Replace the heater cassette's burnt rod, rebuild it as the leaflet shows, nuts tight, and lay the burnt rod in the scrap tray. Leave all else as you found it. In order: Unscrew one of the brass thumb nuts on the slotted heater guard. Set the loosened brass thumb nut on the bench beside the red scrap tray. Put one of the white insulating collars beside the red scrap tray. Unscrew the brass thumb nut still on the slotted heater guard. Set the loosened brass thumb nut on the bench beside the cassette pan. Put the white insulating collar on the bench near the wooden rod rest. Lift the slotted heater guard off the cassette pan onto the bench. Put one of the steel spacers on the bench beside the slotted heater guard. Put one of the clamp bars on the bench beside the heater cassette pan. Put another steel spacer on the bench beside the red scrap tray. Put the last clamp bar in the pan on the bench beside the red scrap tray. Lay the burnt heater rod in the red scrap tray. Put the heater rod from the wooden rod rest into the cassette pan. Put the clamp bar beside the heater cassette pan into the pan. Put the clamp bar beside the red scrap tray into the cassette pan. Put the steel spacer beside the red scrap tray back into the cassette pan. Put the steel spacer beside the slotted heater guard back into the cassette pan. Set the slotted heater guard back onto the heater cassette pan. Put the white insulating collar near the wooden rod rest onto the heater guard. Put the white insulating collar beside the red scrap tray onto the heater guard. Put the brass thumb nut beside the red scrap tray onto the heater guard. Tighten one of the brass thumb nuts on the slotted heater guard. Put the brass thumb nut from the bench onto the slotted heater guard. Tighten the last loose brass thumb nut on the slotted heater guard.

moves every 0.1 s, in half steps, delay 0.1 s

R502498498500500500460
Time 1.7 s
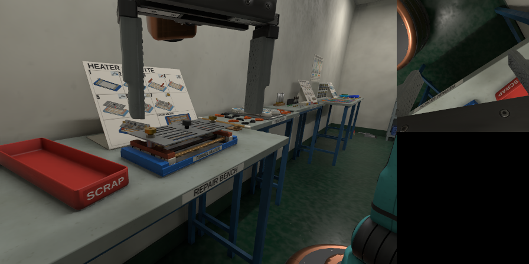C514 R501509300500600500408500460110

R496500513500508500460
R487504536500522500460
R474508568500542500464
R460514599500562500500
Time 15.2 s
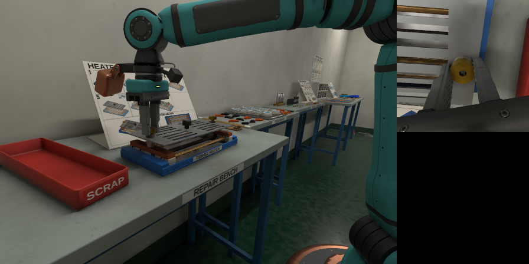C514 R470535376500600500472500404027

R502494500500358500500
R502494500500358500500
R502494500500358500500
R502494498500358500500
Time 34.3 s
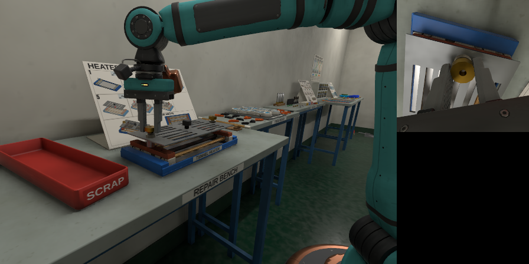C514 R470534376500600500401500514027

R502498498500364500500
R502498498500358500500
R502498498500356500500
R502498498500356500500
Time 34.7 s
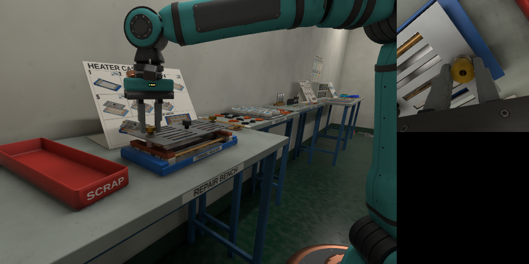C514 R470534376500600500418500443027

R502498498500356500500
R502496498500356500500
R502496498500354500500
R502496498500354500500
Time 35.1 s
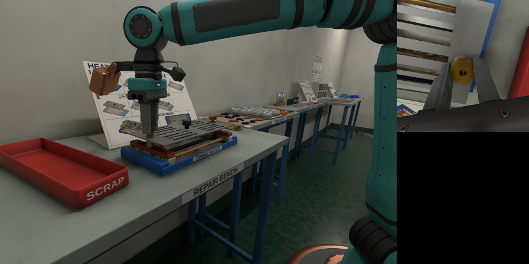C514 R470534376500600500485500401027

R502496498500354500500
R502496498500356500500
R502496500500356500500
R502496500500356500500
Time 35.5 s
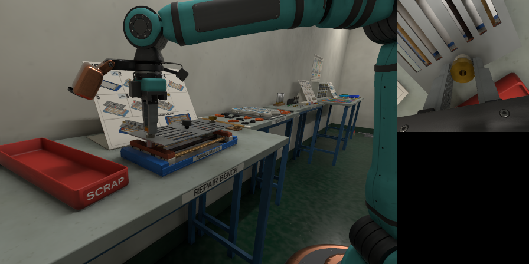C514 R470534376500600500562500422027

R502496500500356500500
R502494500500356500500
R502494500500356500500
R502494500500354500500
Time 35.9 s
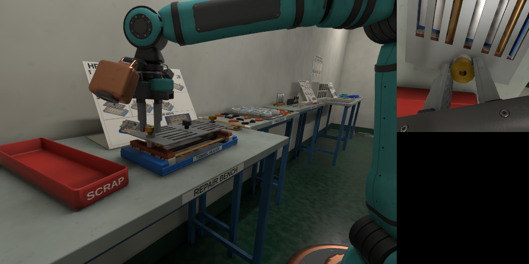C514 R470534376500600500600500491027

R502496498500354498500
R502496498500356498500
R502496498500356498500
R502496498500364500500
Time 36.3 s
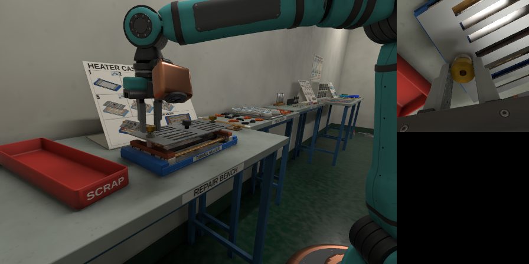C514 R470533376500600500574500567027

R502496498500400500500
hold
hold
hold
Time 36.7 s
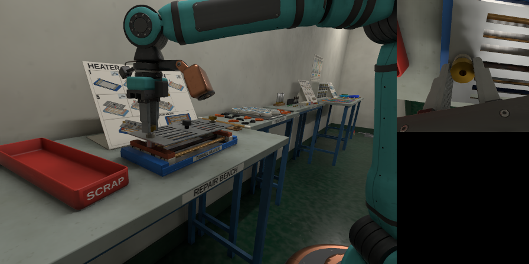C514 R470533376500600500530500595027

hold
hold
R502476498
R505460497500502500500
R510454477500516500500
